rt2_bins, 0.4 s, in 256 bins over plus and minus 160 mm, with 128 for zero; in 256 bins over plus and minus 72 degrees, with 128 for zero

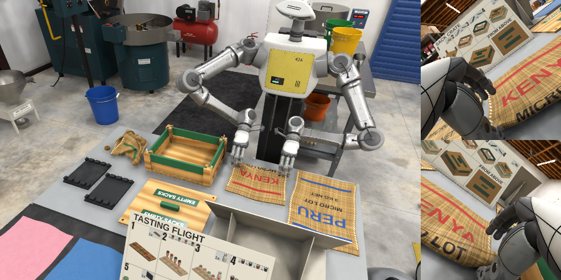R 537 -122 41, 41 1 -91, 91 2 41, 55, tips 13 15 134, 25 86 135, 6 86 135, -12 86 131. L 531 79 42, 42 0 -91, -91 0 -42, 55, tips 13 -15 134, 25 -86 136, 6 -86 135, -12 -87 131. Base. Camera 1537 58 918, -76 -25 -60, -33 94 2

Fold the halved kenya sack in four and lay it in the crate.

0 130 130 158 128 138 146 120 128 128 128 128 128 128 128 128 128 128 128 128 125 126 159 128 139 111 120 128 128 128 128 128 128 128 128 128 128 128 128 128 128 128
